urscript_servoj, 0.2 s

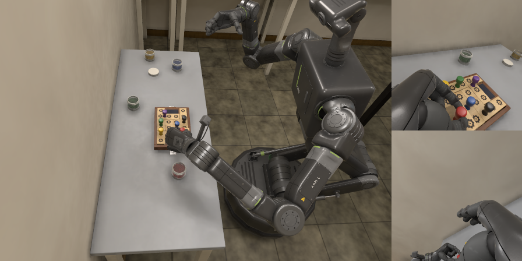R joints 38 36 18 134 -94 70 -98, 427 -174 299, 6 100 -6, 100 -6 3, 96, tips 15 -12 123, 21 106 124, 4 106 125, -13 107 122, -28 104 102. L joints 54 45 -31 98 88 -60 34, 564 142 72, -18 -76 -63, -98 22 1, 6, tips 15 -30 124, 16 -58 126, 7 -45 63, -10 -42 56, -22 -42 51. Torso joints 155. Camera 586 764 851, -7 -63 -78, -100 -1 10
servoj([0.6693, 0.6298, 0.3109, 2.3421, -1.6426, 1.2150, -1.7106]) # right
rq_move(0) # right
set_thumb([0.015, -0.012, 0.123]) # right
set_index([0.021, 0.106, 0.124]) # right
set_middle([0.004, 0.106, 0.125]) # right
set_ring([-0.013, 0.107, 0.122]) # right
set_little([-0.028, 0.104, 0.102]) # right
servoj([0.9501, 0.7848, -0.5346, 1.7148, 1.5357, -1.0494, 0.5904]) # left
rq_move(238) # left
set_thumb([0.015, -0.030, 0.124]) # left
set_index([0.016, -0.058, 0.126]) # left
set_middle([0.007, -0.045, 0.063]) # left
set_ring([-0.010, -0.042, 0.056]) # left
set_little([-0.022, -0.042, 0.051]) # left
set_torso([0.155])

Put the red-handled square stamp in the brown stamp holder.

servoj([0.9295, 0.7798, -0.5291, 1.7097, 1.5407, -1.0296, 0.5597]) # left
rq_move(255) # left
set_thumb([0.017, -0.044, 0.120]) # left
set_index([0.019, -0.043, 0.120]) # left
set_ring([-0.011, -0.042, 0.056]) # left
set_little([-0.021, -0.041, 0.051]) # left
